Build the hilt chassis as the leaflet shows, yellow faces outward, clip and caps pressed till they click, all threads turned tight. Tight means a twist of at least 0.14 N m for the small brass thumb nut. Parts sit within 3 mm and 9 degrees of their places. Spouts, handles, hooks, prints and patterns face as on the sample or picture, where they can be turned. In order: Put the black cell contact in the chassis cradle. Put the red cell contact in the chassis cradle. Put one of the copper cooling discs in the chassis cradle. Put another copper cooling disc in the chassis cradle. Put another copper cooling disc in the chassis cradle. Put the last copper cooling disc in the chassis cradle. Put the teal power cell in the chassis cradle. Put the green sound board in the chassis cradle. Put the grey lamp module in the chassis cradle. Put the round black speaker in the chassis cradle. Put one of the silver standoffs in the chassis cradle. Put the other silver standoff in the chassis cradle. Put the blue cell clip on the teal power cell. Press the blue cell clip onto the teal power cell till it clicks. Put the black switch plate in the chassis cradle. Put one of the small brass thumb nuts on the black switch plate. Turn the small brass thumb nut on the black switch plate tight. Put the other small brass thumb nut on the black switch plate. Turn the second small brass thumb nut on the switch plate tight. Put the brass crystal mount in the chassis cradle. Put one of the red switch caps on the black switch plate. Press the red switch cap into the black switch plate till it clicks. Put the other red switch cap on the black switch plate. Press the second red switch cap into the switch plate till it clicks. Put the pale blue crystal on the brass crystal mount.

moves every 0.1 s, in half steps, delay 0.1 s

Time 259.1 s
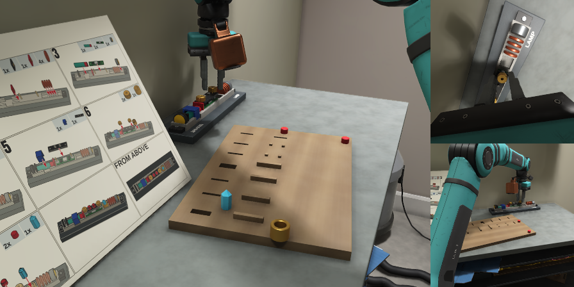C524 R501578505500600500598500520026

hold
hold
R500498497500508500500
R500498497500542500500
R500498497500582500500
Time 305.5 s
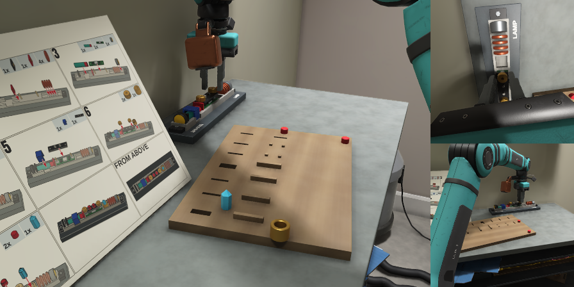C524 R501578505500600500600500494026

R500498497499440498500
hold
R499498498502492499490
hold
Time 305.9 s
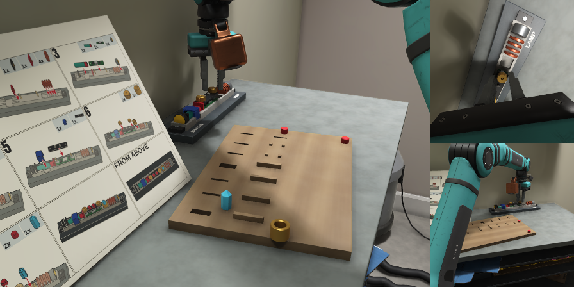C524 R501578505500600500598500520022

R500496497
hold
R500496497500508500500
R500496497500542500500
R500496497500582500500
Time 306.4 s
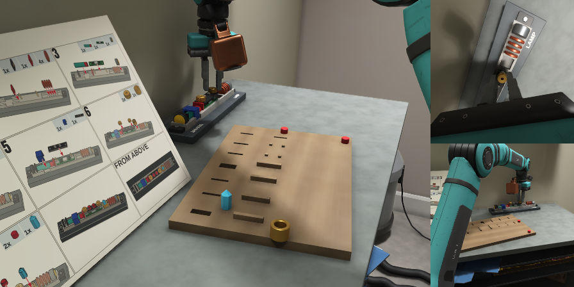C524 R501578505500600500598500518020

R500496497500616500500
R500496497500634500500
R500496497500640500500
R500496497500634500500
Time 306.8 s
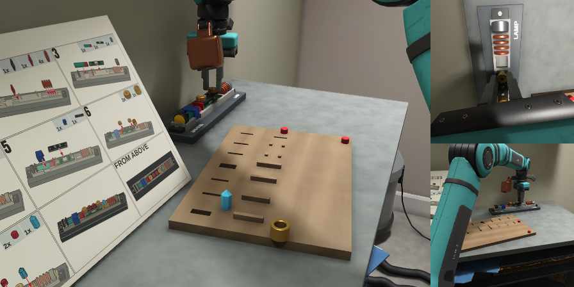C524 R501578505500600500592500462020

R499496498500600500500
hold
R499496498500526500500
hold
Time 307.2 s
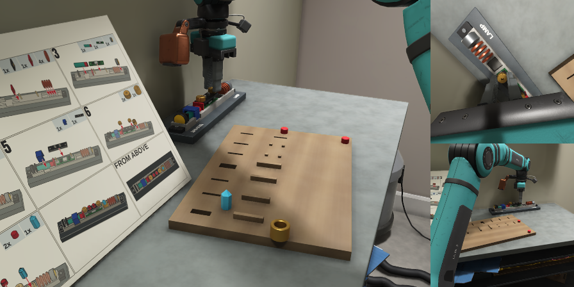C524 R501578505500600500561500421020

hold
hold
R499496498500498500510
R499496498500498500506
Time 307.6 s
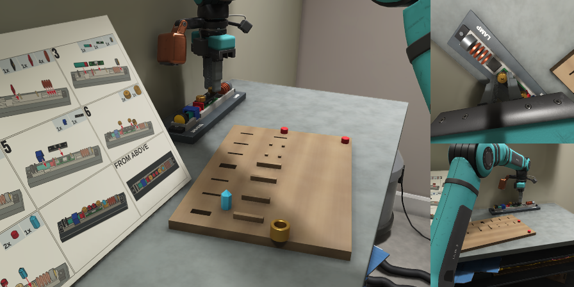C524 R501578505500600500559500419020

hold
hold
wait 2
R500496497501494502500
R500496497501458502500
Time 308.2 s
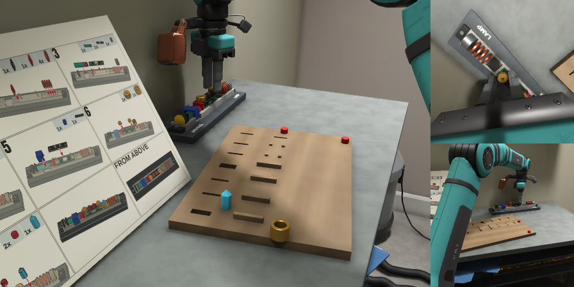C524 R501578505500600500560500420026

R500496497500418500500
R500496497500384500500
R500496497500366500500
R500496497500360500500
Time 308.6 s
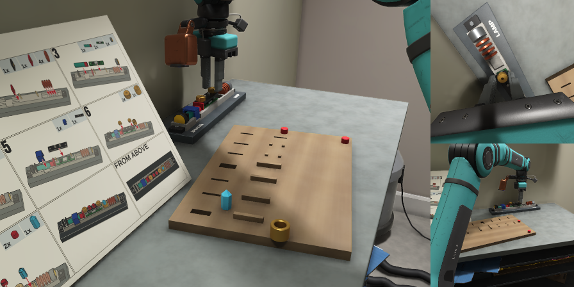C524 R501578505500600500587500450026

R500496497502364499500
R500496497502400499500
R499498498502440499500
hold
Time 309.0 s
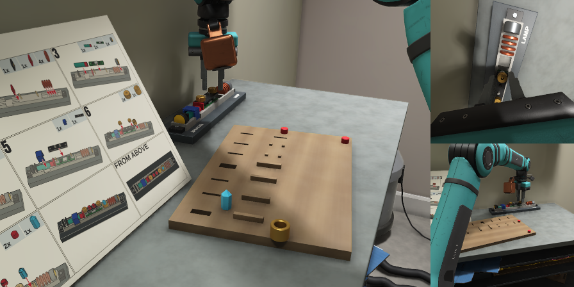C524 R501578505500600500599500513026

R500498497500492500491
hold
R500496497
hold
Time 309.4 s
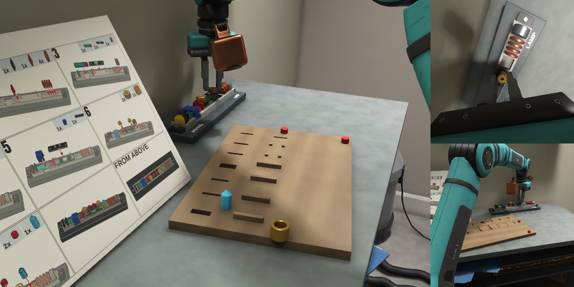C524 R501578505500600500598500520020

R500496497500508500496
R500496497500542500500
R500496497500582500500
R500496497500616500500
R500496497500634500500
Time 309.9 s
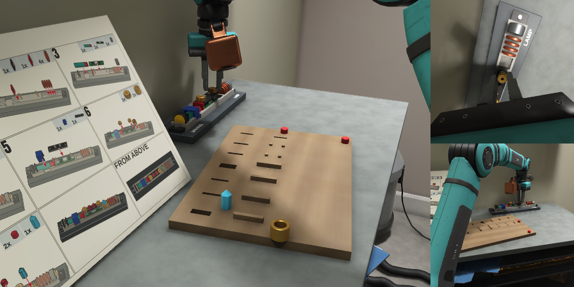C524 R501578505500600500600500496020

R500496497500640500500
R500496497500634500500
R500496497500600500500
R499496498501560502500
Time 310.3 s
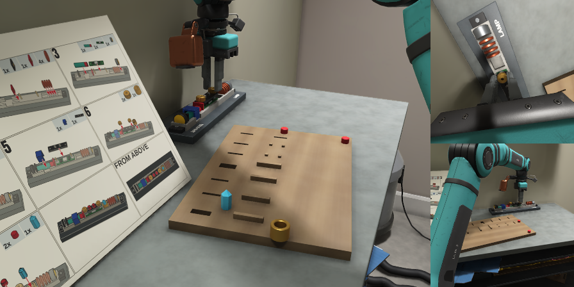C524 R501578505500600500573500432020

hold
hold
hold
hold
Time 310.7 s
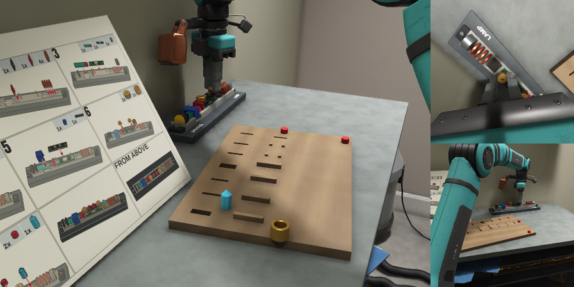C524 R501578505500600500559500420020

R499496498501500502510
R499496498501498502506
hold
hold
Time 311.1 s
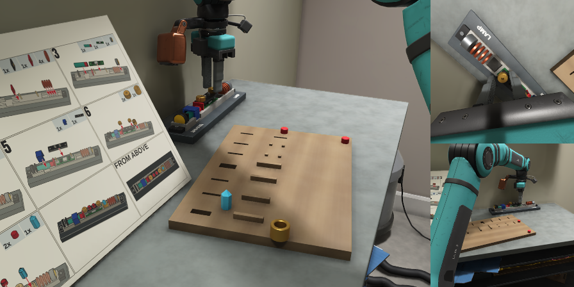C524 R501578505500600500559500420026

R500496497500500500500
hold
R500496497500494500500
R500496497500458500500
R500496497500418500500
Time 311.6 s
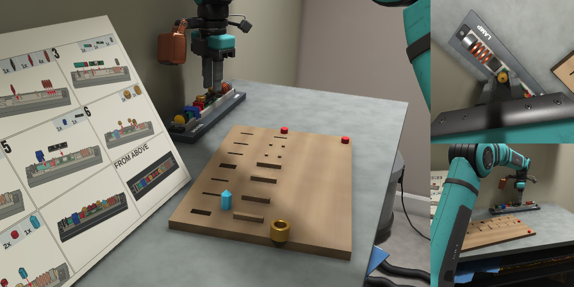C524 R501578505500600500561500421026

R500496497500384500500
R500496497500366500500
R500496497500360500500
R500496497502364499500
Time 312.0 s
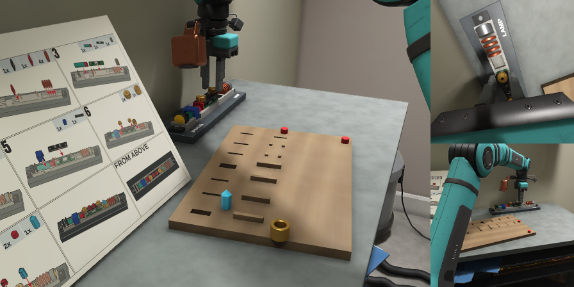C524 R501578505500600500594500467026

R500498497502400499500
R500498497502440499500
hold
R499496498500492500490
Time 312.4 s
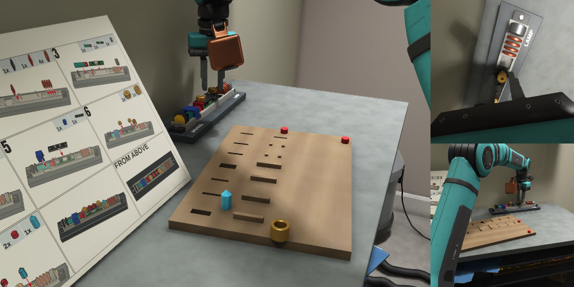C524 R501578505500600500598500518026

hold
hold
hold
R500496497500506500500
R500496497500542500500
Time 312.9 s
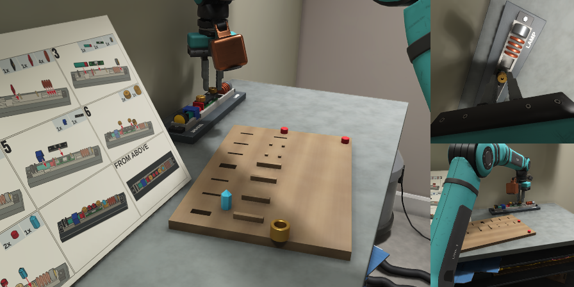C524 R501578505500600500598500520020

R500496497500582500500
R500496497500618500500
R500496497500634500500
R500496497500640500500
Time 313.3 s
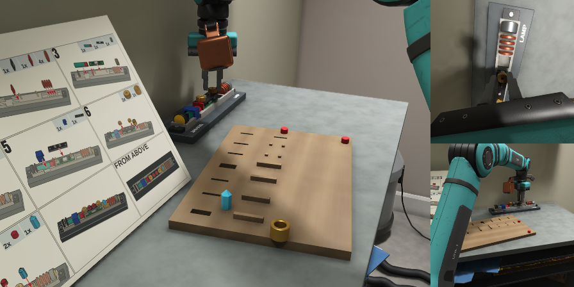C524 R501578505500600500598500479020

R500496497500634500500
R499496498500600500500
hold
R499496498500526500500
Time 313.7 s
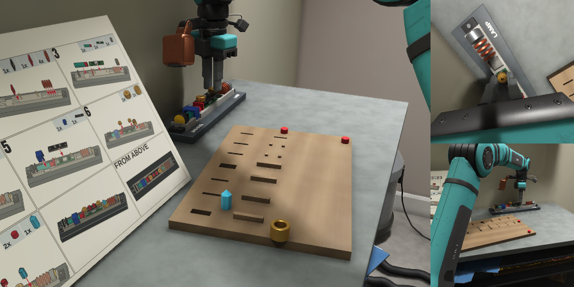C524 R501578505500600500565500424020

hold
hold
hold
R499496498500498500510
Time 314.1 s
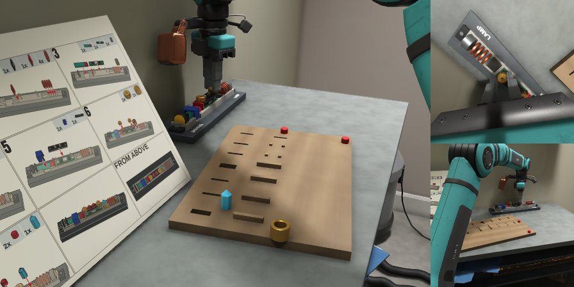C524 R501578505500600500559500419020

R499496498500498500506
hold
hold
R502496499500494500500
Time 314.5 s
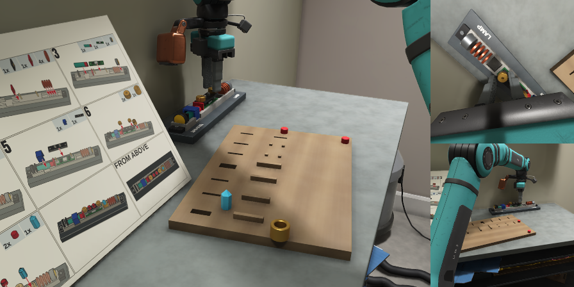C524 R501578505500600500560500420026

R502496499500458500500
R500496497500418500500
R500496497500382500500
R500496497500366500500
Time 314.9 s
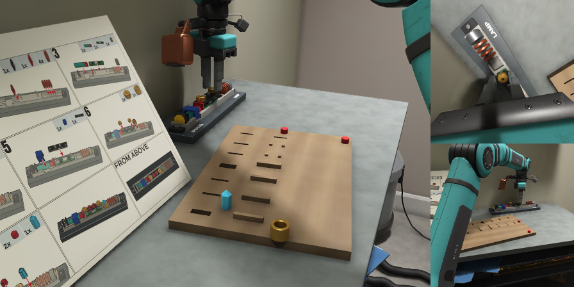C524 R501578505500600500582500443026

R500496497500360500500
R500498497500366500500
R500498497500400500500
R500496497500440500500
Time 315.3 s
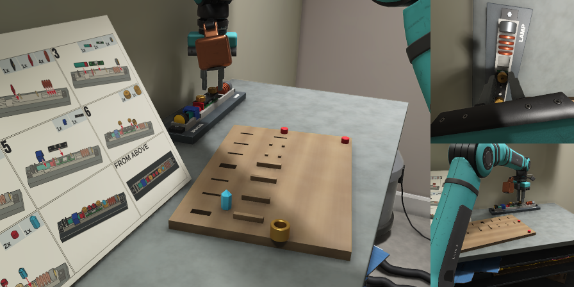C524 R501578505500600500600500509026

hold
R500496497500492500490
hold
hold
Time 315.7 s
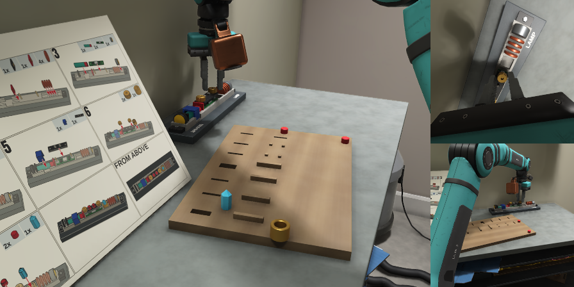C524 R501578505500600500598500520020

hold
R500498497500506500500
R500498497500542500500
R500498497500582500500
R500498497500618500500
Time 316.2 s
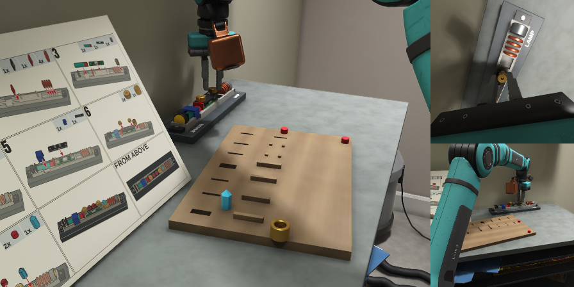C524 R501578505500600500600500504020

R500498497500634500500
R500498497500640500500
R500498497500634500500
R499496498500600500500
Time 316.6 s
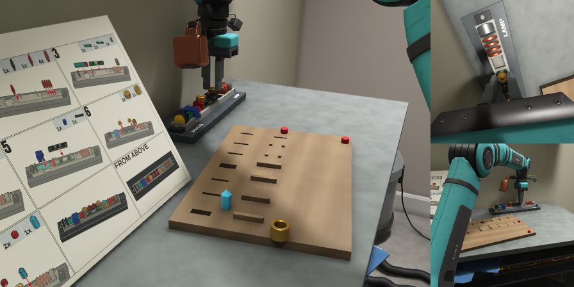C524 R501578505500600500578500438020

hold
R499496498500526500500
hold
hold
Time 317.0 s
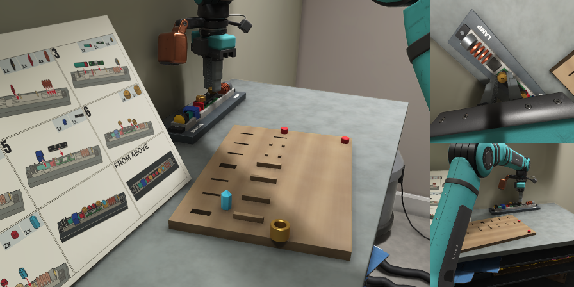C524 R501578505500600500560500420020

hold
R499496498500498500510
R499496498500498500506
hold
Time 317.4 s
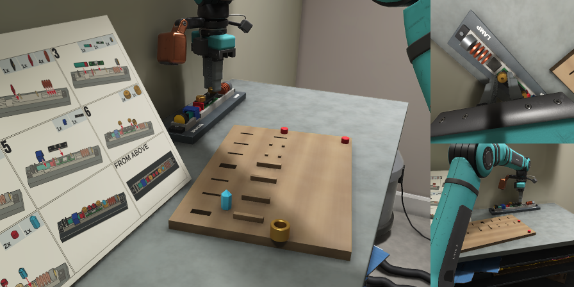C524 R501578505500600500559500420026

hold
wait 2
R500498497502494499500
R500498497502458499500
R500496497500418500500
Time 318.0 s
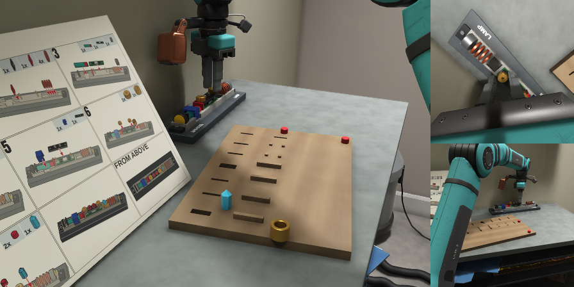C524 R501578505500600500563500422026

R500496497500384500500
R502496499500366500500
R502496499500360500500
R500496497500364500500
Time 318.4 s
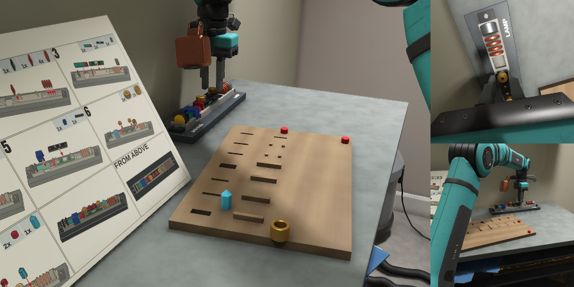C524 R501578505500600500597500476026

R500496497500400500500
R500498497500440500500
hold
R500498497500492500490
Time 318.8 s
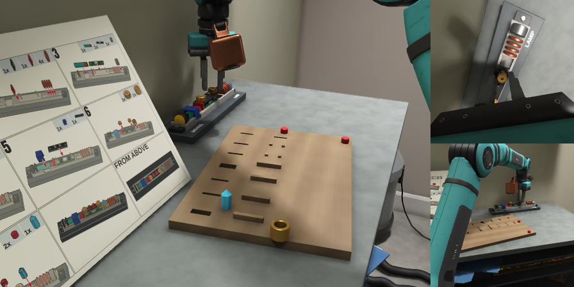C524 R501578505500600500598500519026

hold
R500496497
hold
R500496497500508500500
R500496497500542500500
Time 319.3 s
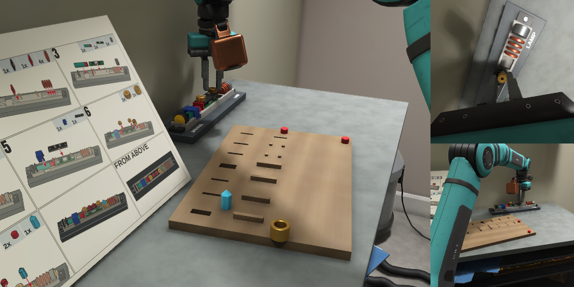C524 R501578505500600500598500519020

R500496497500582500500
R500496497500616500500
R500496497500634500500
R500496497500640500500
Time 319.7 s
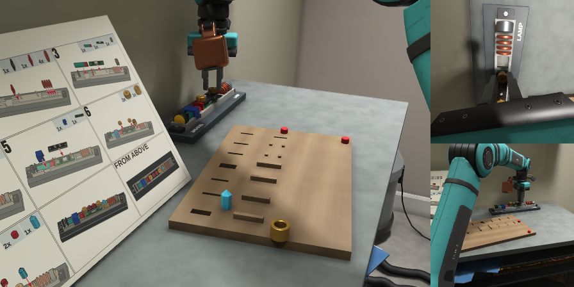C524 R501578505500600500595500470020

R500496497500634500500
R500496497500600500500
hold
R499496498500526500500
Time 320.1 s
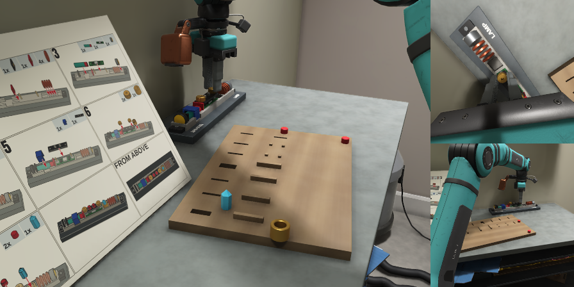C524 R501578505500600500563500422020

hold
hold
hold
R499496498500500500510
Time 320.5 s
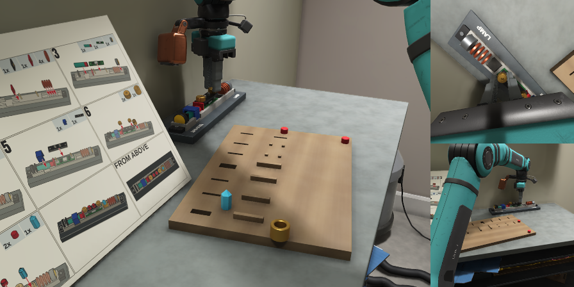C524 R501578505500600500559500420020

R499496498500500500506
hold
hold
hold
